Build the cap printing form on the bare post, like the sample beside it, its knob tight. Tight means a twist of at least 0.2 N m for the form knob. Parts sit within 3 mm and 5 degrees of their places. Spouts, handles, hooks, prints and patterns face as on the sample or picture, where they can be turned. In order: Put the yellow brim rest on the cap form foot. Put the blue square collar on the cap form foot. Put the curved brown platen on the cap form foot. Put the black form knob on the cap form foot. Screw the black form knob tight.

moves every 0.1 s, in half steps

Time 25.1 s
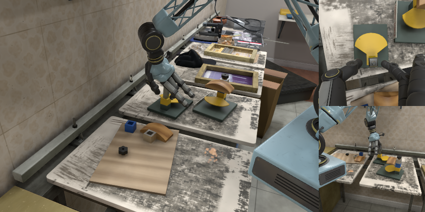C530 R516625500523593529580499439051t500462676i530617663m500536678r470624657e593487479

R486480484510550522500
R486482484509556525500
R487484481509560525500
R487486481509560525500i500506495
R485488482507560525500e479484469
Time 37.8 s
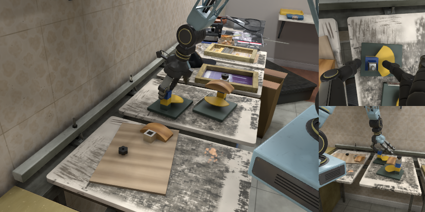C530 R520623503475594523551493585060t500457676i530625657m500541678r470625657e591464446

R503454503t500488500m500511500
R502434499t500488500m500511500
R499424492497500499500t500488500m500511500
R491430463494500494500t500488500m500512500
R485452433490500489500t500489500m500510500
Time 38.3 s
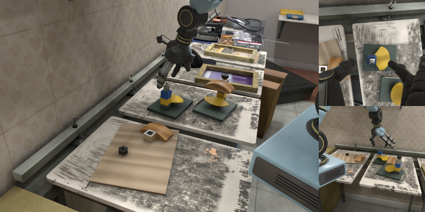C530 R519607500476595522552494585094t500441676i530625657m500558678r470625657e598457436

R479486412490500489500m500507500
R477516404492500490500e464498458
R478540402496502495500e456504465
R483548411
R488544426502500506500
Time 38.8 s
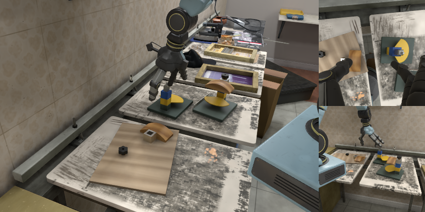C530 R513610476482597518552494585108t500434676i530625657m500565678r470625657e593455426

R493536443503500509500
R493532451503500509500
R493530458503500509500
R494528466505500507500
R496526472505500507500
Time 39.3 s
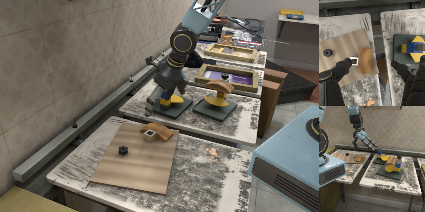C530 R511618463475595521553495585108t500433676i530625657m500565678r470625657e586456419

R495524474505500507500
R496524476505502507500
R496526476505502507500
R498536475502500506500
R497538480501500504500
